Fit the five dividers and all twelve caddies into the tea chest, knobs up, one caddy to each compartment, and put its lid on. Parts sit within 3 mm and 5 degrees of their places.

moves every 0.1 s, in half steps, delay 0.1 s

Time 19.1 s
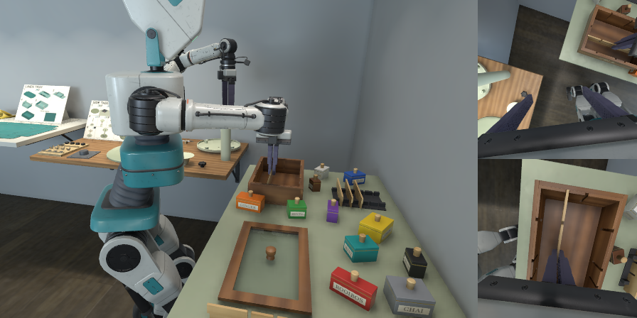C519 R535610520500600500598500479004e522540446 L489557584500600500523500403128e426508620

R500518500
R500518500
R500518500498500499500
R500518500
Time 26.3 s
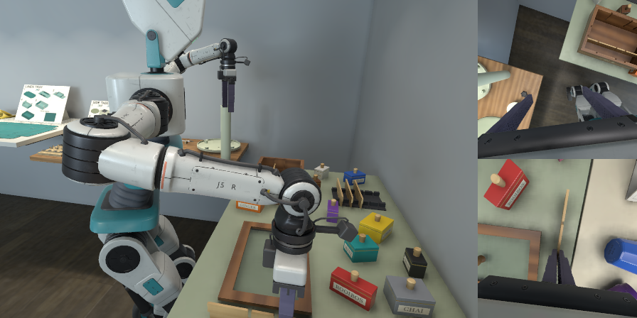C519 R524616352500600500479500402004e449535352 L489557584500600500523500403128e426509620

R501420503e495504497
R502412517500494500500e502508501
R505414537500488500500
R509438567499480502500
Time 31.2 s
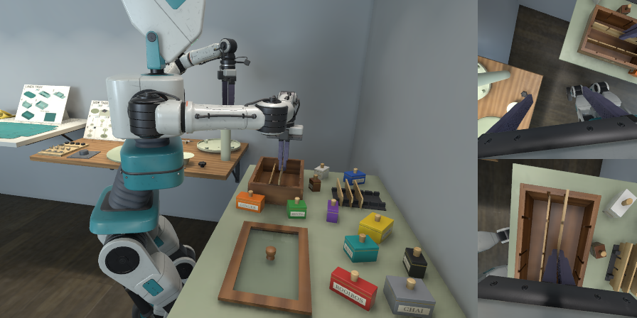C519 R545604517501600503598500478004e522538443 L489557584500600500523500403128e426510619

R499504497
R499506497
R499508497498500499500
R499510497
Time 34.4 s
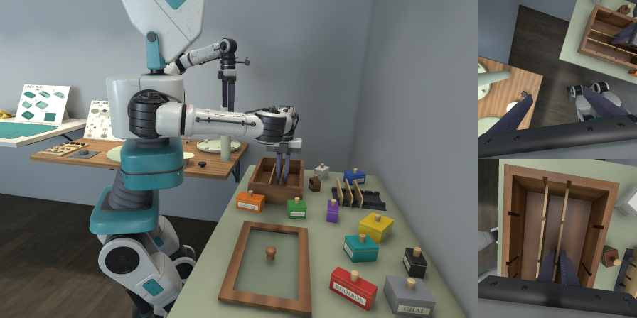C519 R545616517500600501598500479016e522545445 L489557584500600500523500403128e426510619

R500448500e504468502
R500428500e503454499
R500418500
R500418500
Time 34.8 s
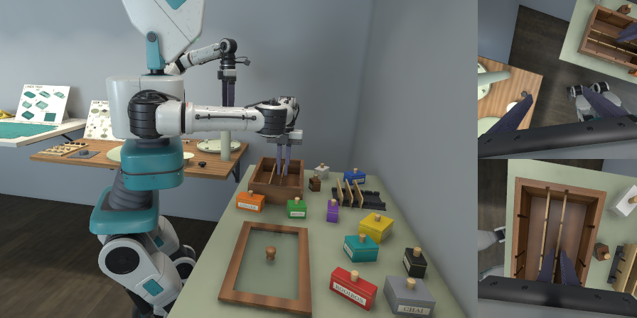C519 R545606517501600501598500479016e522539444 L489557584500600500523500403128e426510619

R500432500
R500450500
R500470500
R500488500
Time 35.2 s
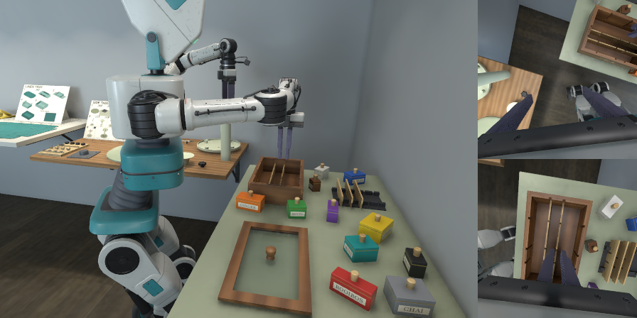C519 R545591517501600501598500479016e522532445 L489557584500600500523500403128e426510619

hold
R500500500
hold
B500500503
B500500511
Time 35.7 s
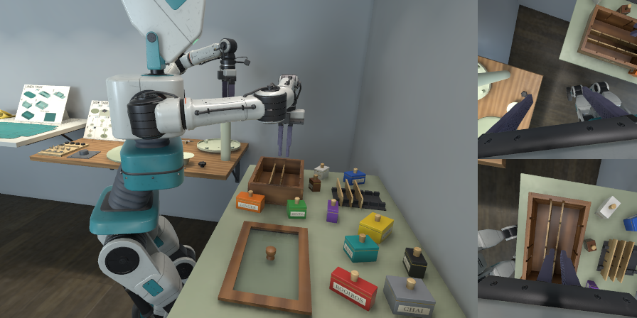C519 R545589517500600501598500479016e522531445 L489557584500600500523500403128e426510619

B500500524
R499500502 L499500502 B500500537
R498500504 B500500548
L497500501 B500500557
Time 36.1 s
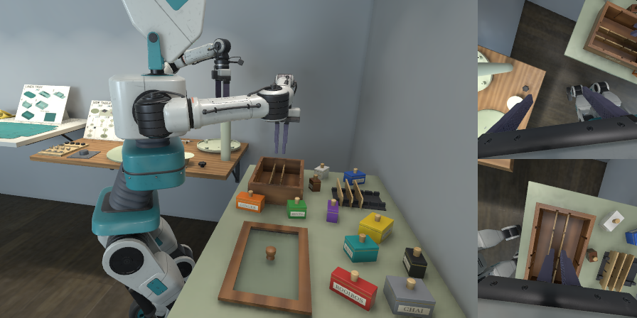C519 R542589528500600501599500487016e524531452 L480557590500600500531500405128e417510619

L497500501 B500500564
B500500570
R499500502 B500500573
B500500574
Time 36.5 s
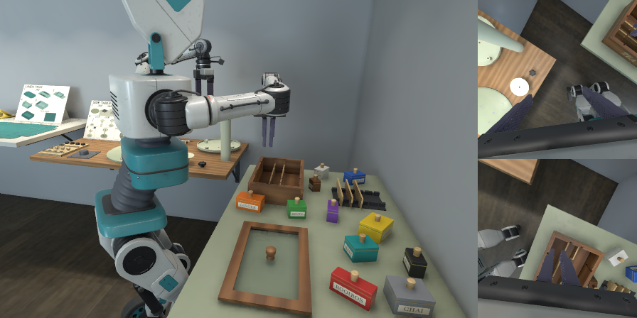C519 R530589552500600501600500508016e528531473 L457557600500600500550500413128e391510616

B500500573
B500500571
B500500565
B500500557
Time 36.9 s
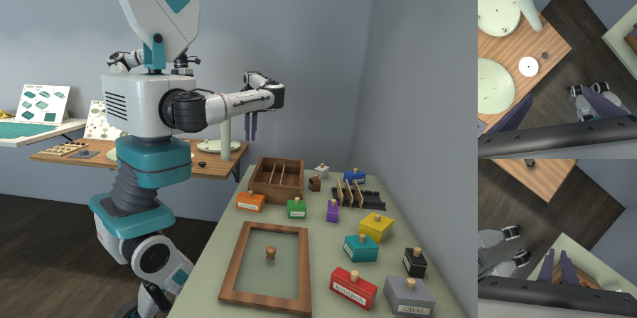C519 R513589575500600501596500529016e528531498 L431557605500600500568500427128e362510607

R501500498 B500500548
B500500537
R503500499 B500500525
R503500499 L503500499 B500500513
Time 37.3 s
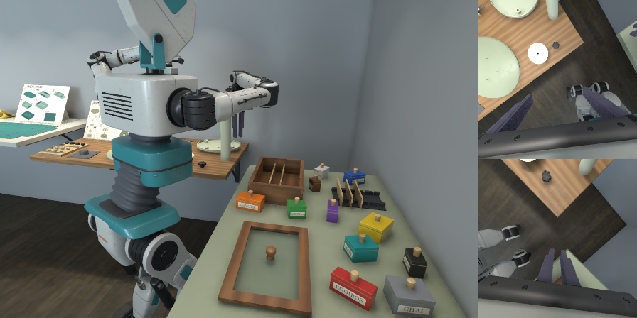C519 R500589586500600501591500542016e525531514 L415557606500600500577500437128e344510596

R503500499
hold
hold
hold
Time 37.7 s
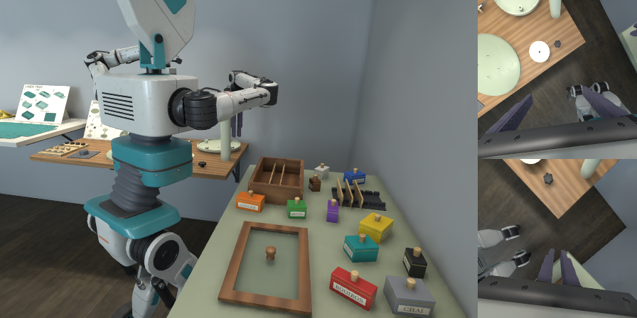C519 R499589587500600501590500543016e525531517 L414557606500600500578500438128e342510595

R502500496500500500506
R515502485500502500500
R532502472500504500500e532496472
R549502456500508500500
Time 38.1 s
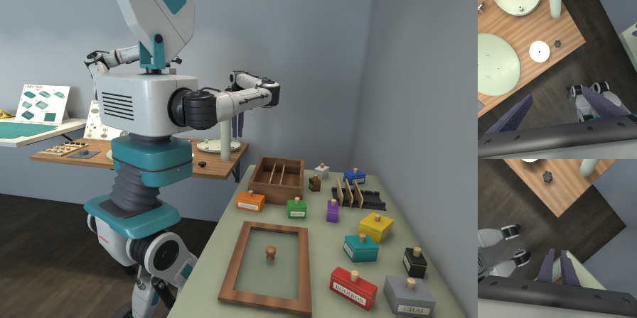C519 R501589585500600501591500542016e526531515 L413557606500600500578500438128e342510595

R562504445500512500500
R572508437500514500500
R576504432499514502500
R575504430497516501500e545504427
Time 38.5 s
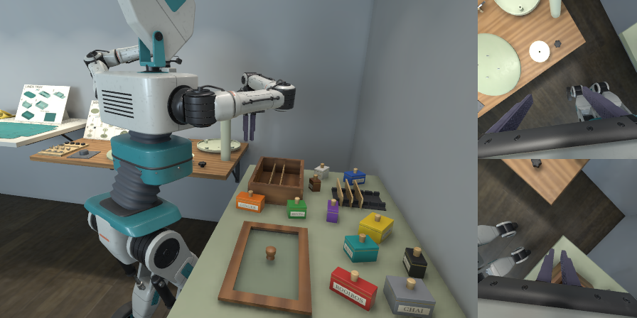C519 R515590573500600502594499534022e538532503 L414557606500600500578500438128e342509595

R575506430498516499500e540498424
R577506431498516499500
R577504431497516501500
R577506431497514501500
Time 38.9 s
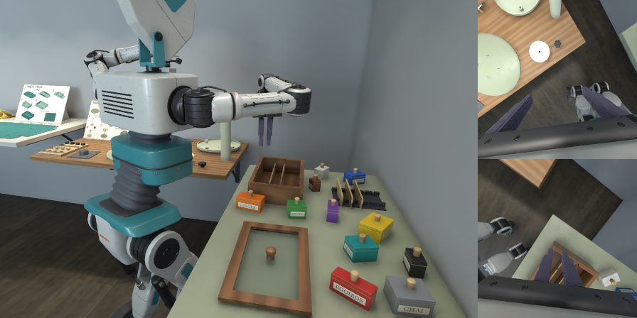C519 R532591557500600501598500522022e547533485 L414557606500600500578500438128e342509595

R576506428500514500500
R576504428500516500500
R577504431498516499500e509500430
R577506431498516499500e505498437
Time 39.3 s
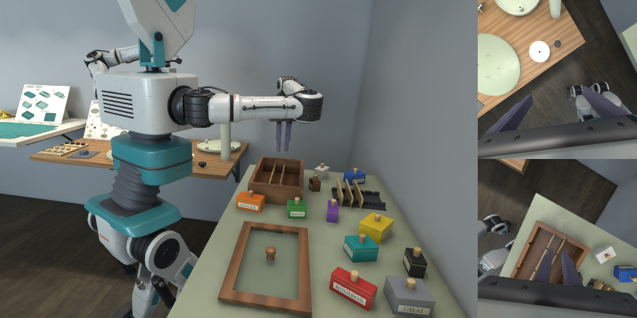C519 R549592542500600502599500511022e552534468 L414556606500600500578500438128e342509595

R577506431498516499500e502496439
R578506429497516501500
R577504431500514500500
R577506431500514500500
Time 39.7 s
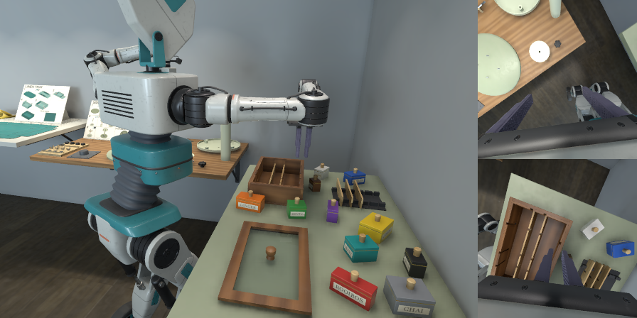C519 R567594526499600501600501499022e552534454 L414557606500600500578500438128e342509595

R577508431498516499500
R577510431498516499500
R574510431498516499500
R569512437498514499500
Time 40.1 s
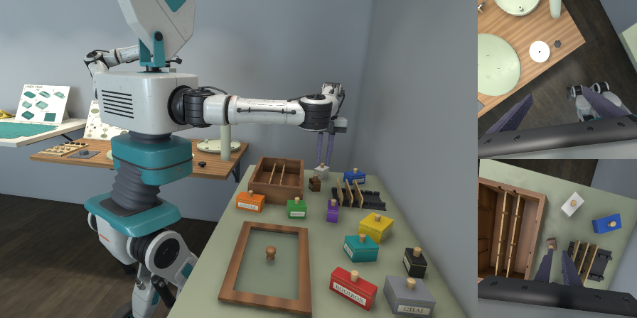C519 R584595511499600500599501487022e551535444 L414557606500600500578500438128e342509595

R559516448501512498500
R542518461501508498500
R528518474
R513512489
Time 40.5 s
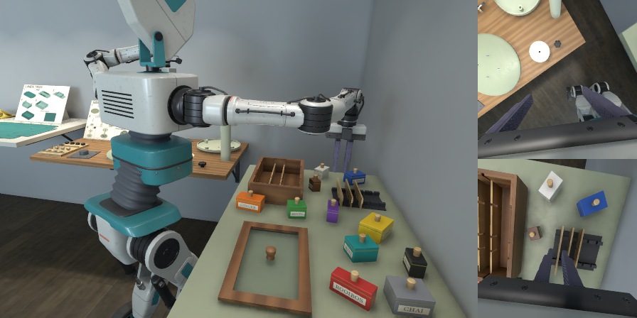C519 R595599500499600501598501479022e550537440 L414557606500600500578500438128e342509595

R504504497
hold
hold
R500520500e501496498
R500540500
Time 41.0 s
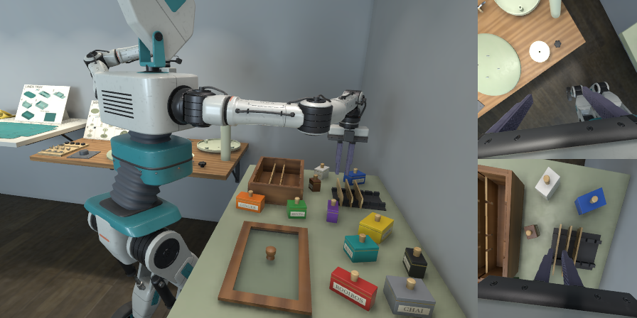C519 R596600500500600500598500479022e550537440 L414557606500600500578500438128e342509595

R500556500
R500562500
R500554500
R502538501
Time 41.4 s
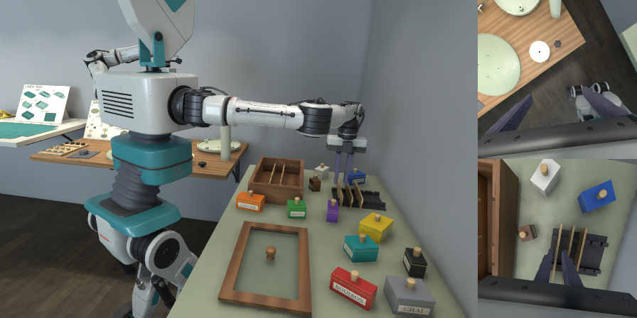C519 R596611499500600500598500479022e550539440 L414557606500600500578500438128e342509595

R500518500
hold
R500500500
hold
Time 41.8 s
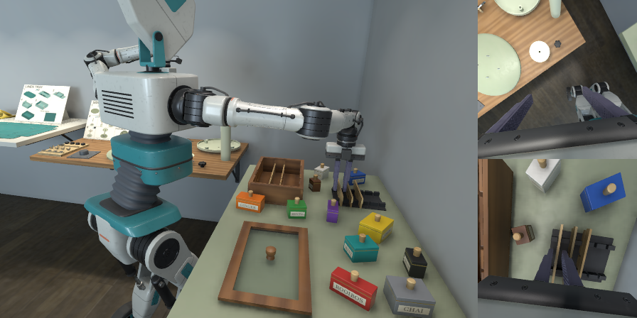C519 R596616500500600500598500479022e550540440 L414557606500600500578500438128e342509595

R500500500500502500478
hold
hold
hold
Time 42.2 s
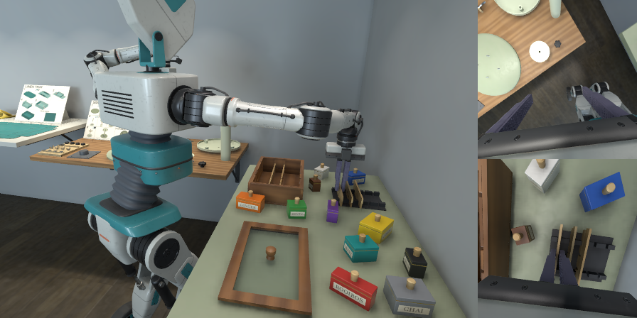C519 R596616500500600500598500479005e550541440 L414557606500600500578500438128e342509595

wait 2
R500498500
R500486500
R500472500
R500460500
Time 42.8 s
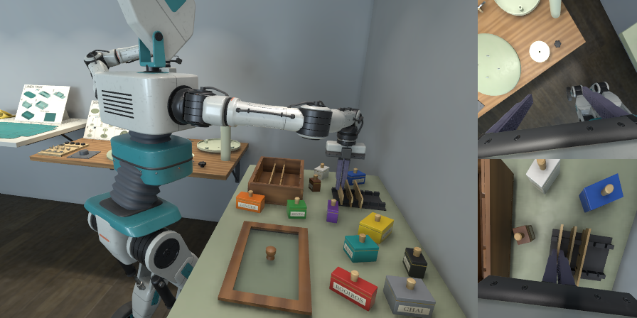C519 R596614500500600501598500479004e550540440 L414557606500600500578500438128e342509595

R499452502
R495436504
R492424507498496499500
R478430515497482501500
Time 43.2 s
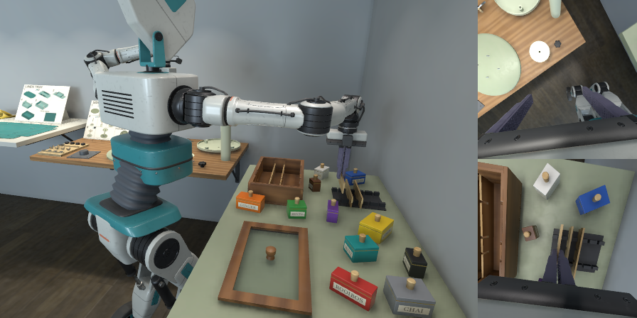C519 R596602500500600501598500479004e550538440 L414557606500600500578500438128e342509595

R464444528499466502500
R449462538500454500500e501484510
R437474548500444500500
R430486553499436502500
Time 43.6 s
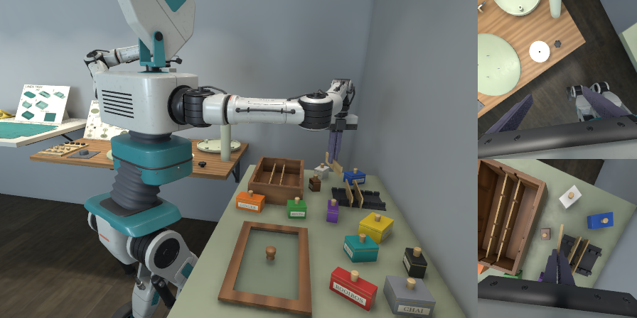C519 R587591507501600500600499507004e551534441 L414556606500600500578500438128e342509595

R426496555499434502500
R423500556501434503500
R423500556502434501500
R423500556502434501500e503494536 Le500502500
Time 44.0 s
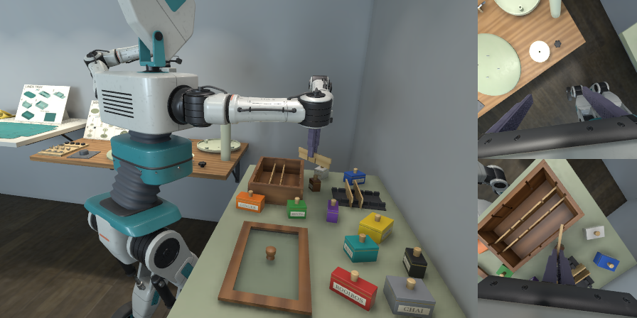C519 R570589519500600500584500555004e551534446 L414557606500600500578500438128e342509595

R423502556499434502500
R426502555499436502500
R430506553502438501500
R439514544502446501500
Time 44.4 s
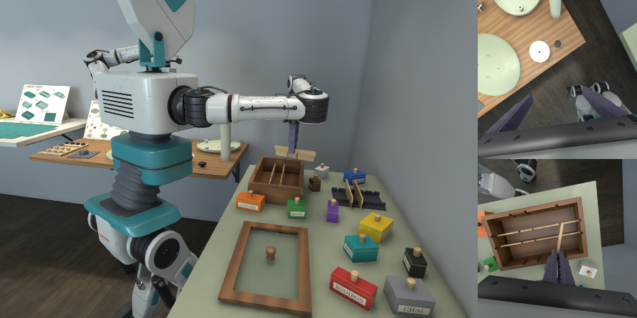C519 R553590531500600500547500589004e552533456 L414557606500600500578500438128e342509595

R451522535500458500500
R470530525500476500500
R487530511502492501500
R496518503502498501500
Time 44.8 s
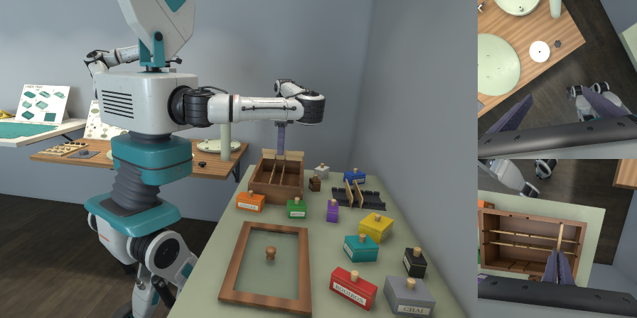C519 R544595538500600500522500598004e552535464 L413557606500600500578500438128e342509595

hold
hold
R498504499501500503500
R496508498502502505500
R498512499501502507500
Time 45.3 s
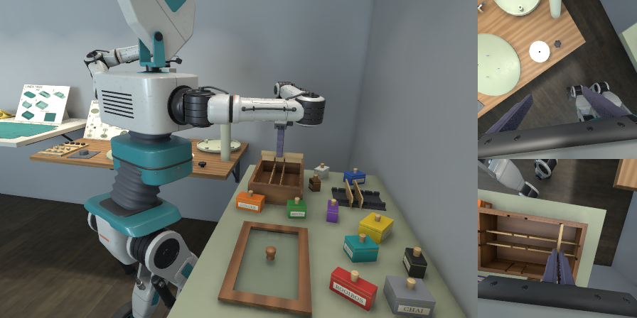C519 R544597538499600501521500598004e552537463 L414557606500600500578500438128e342509595

R500516500502500505500
R502518501501500503500
R500518500501500503500
R500516500
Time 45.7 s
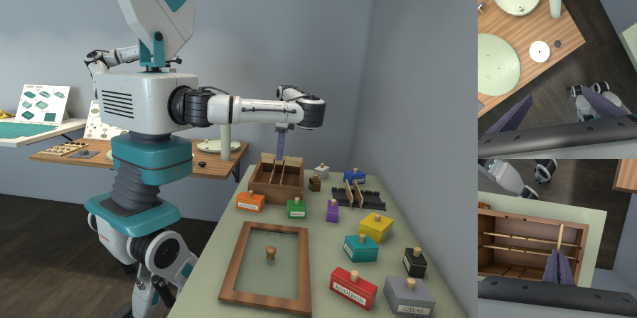C519 R544600538495600501522500598004e552538462 L414557606500600500578500438128e342509595

R503512499e500500500
R503510499e500498500
R503506499e500498500
R503508499500500500500
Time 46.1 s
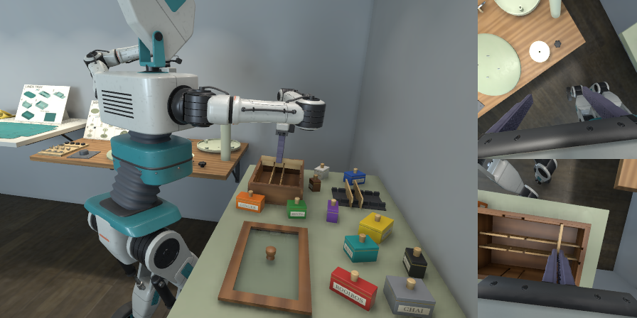C519 R544603538495600501521500598004e552539462 L413556606500600500578500438128e342509595

R501508498
R498510499500500500500
R498512499498500499500
R498514499498500499500
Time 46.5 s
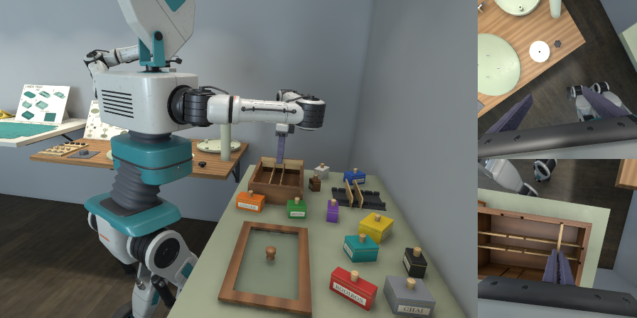C519 R544604538497600501521499598004e552539462 L413557606500600500578500438128e342509595

R498514499500500500500
R497510501
hold
hold
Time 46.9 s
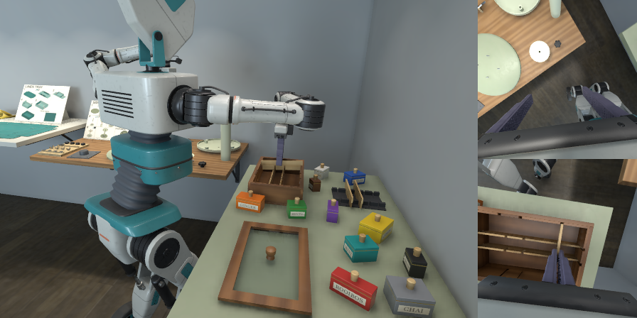C519 R544606538499600501521499598004e552539462 L413557606500600500578500438128e342509595

R498486499
R498468499
R500458500500500500500
R500462500
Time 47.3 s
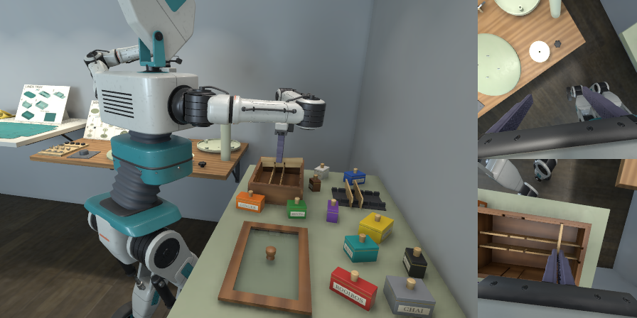C519 R544601538498600501521499598004e552538462 L414557606500600500578500438128e342509595

R499478502
hold
hold
hold
R497498501501500510500
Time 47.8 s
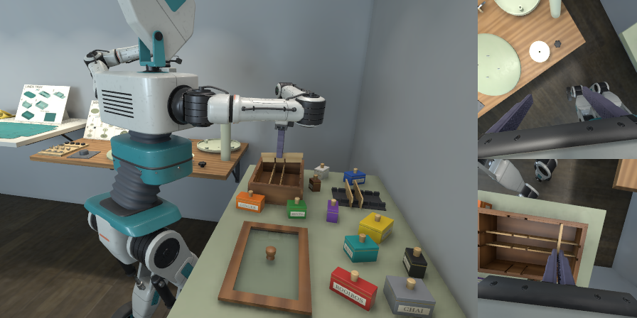C519 R544597538498600501521500598004e552536463 L414557606500600500578500438128e342509595

R493500501504500518500
R496502500503502515500
R498506499
R500510500501500503500
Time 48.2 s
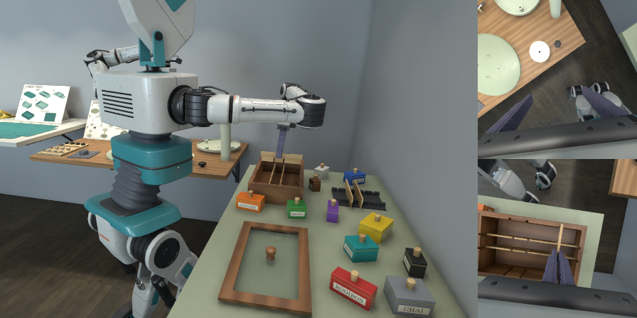C519 R543597538489599502522500598004e552538461 L414557606500600500578500438128e342509595

R500516500503498504500
R500518500503500504500
R500518500501500503500
R500516500
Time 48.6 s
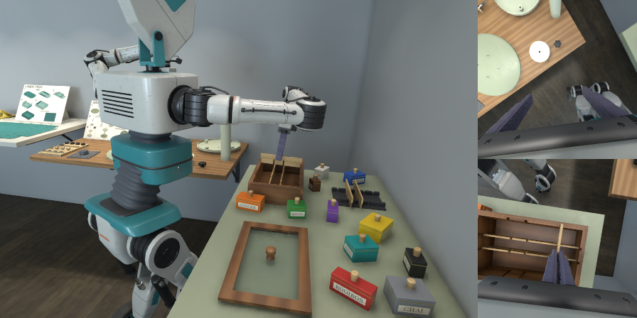C519 R543601538486599504522499598004e552539460 L414557606500600500578500438128e342509595

R502514501
R503510499
R503506499
R503504499
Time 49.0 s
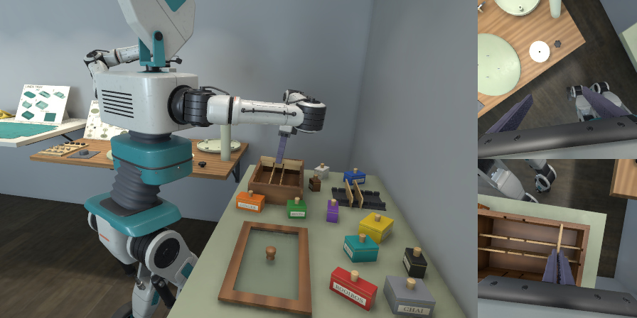C519 R543604538486599503521500598004e552540460 L414557606500600500578500438128e342509595

R503504499
R503508499499500497500
R503510499498500495500
R503512499
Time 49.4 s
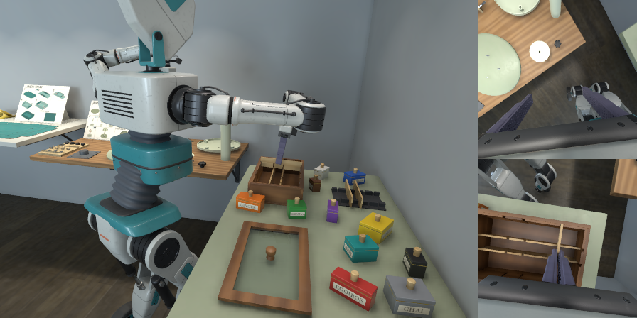C519 R543604538486599503521500598004e552541461 L413557606500600500578500438128e342509595

R503512499499500497500
R503508499
hold
hold
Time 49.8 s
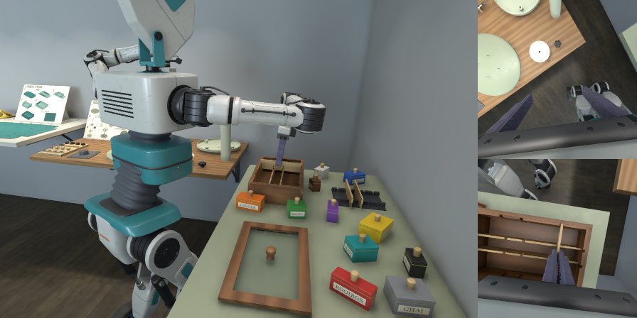C519 R543606538489599503521500598004e552541461 L413557606500600500578500438128e342509595

R503510499
R504518497
R504520497e500500496
R504520497
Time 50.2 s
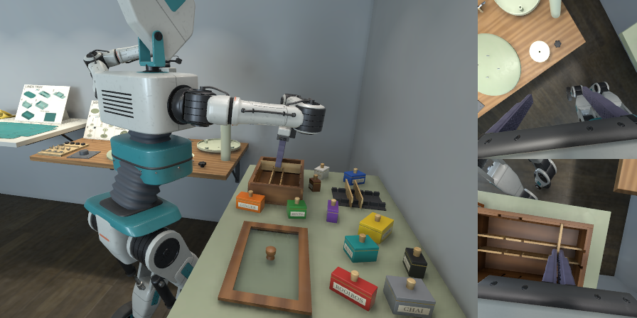C519 R543608538489599503521500598004e552542461 L413557606500600500578500438128e342509595

R503518499
R503520499
R503520499501502498500
R503520499499500497500
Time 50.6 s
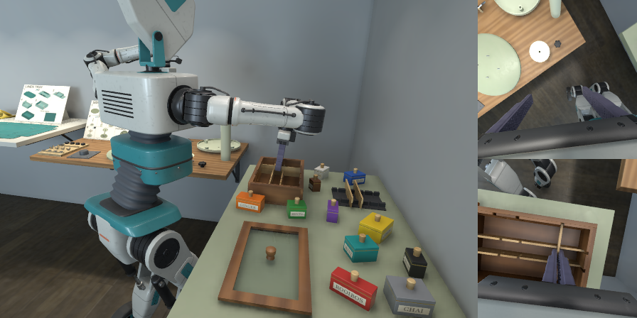C519 R543612538489599503521500598004e552542461 L413557606500600500578500438128e342509595

R503518499499500497500
R503512499
R501506498
hold
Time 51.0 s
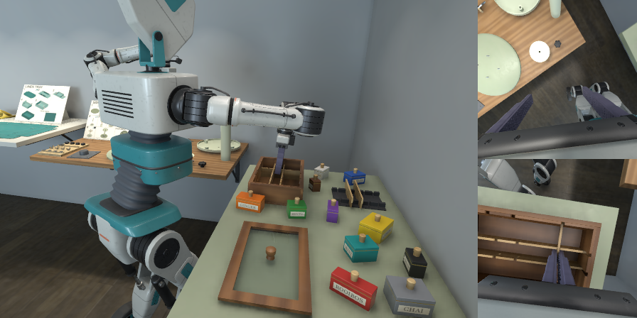C519 R543615538491600503522499598004e552544461 L413557606500600500578500438128e342509595

hold
R501506498498500499512
hold
hold
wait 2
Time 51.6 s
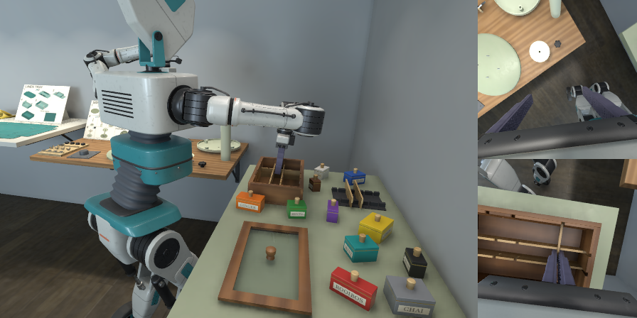C519 R543615538491600503521499598004e552544461 L413557606500600500578500438128e342509595

hold
R499486502
R499466502
R503446499500504500500
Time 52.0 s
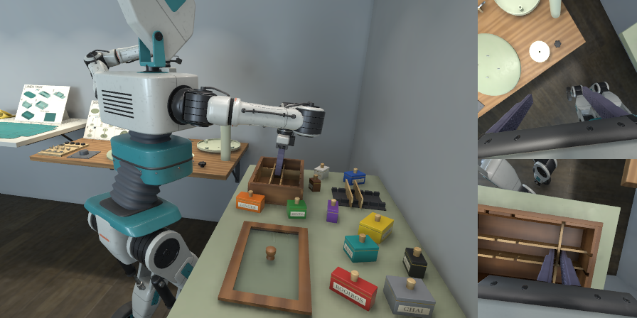C519 R544615538491600502522500598016e552544461 L414557606500600500578500438128e342509595

R504428497500512500500
R518426487500526500506
R547440469498540499500
R570462452496550498500e500480454
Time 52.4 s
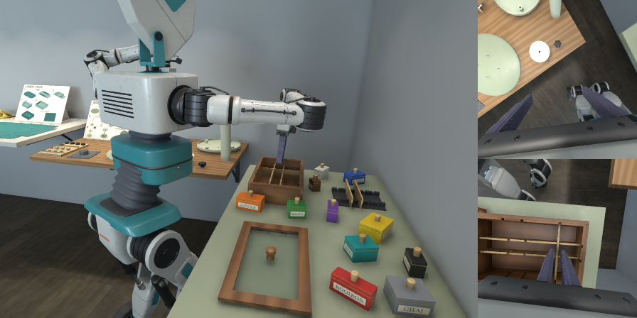C519 R545601537492600504532499595016e552539459 L413557606500600500578500438128e342509595

R583482445497556496500e499484449
R587496441497556496500e496492450
R588500439496556498500
R588500439496556498500
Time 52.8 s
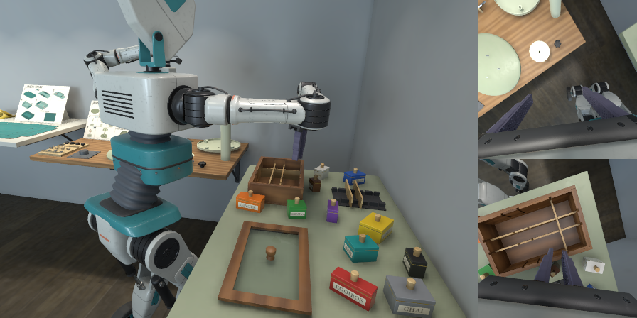C519 R563595525495600505567500574022e552536449 L413557606500600500578500438128e342509595

R587500441496556498500
R587500441496556498500
R588502439495556497500
R587504438495556497500
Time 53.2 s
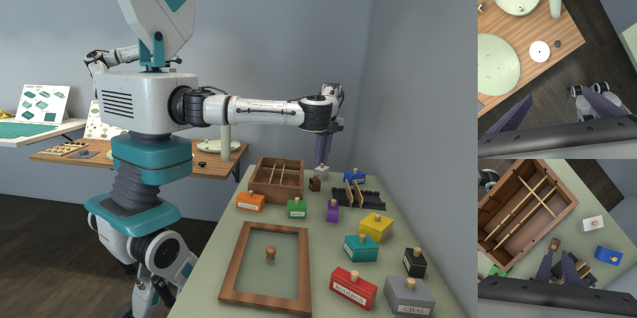C519 R582595512498600504592501539022e551536442 L414557606500600500578500438128e342509595

R586504440496556498500
R582506442496552498500e502494508
R574510449496546498500e504494514
R558512461496534498500e504500518
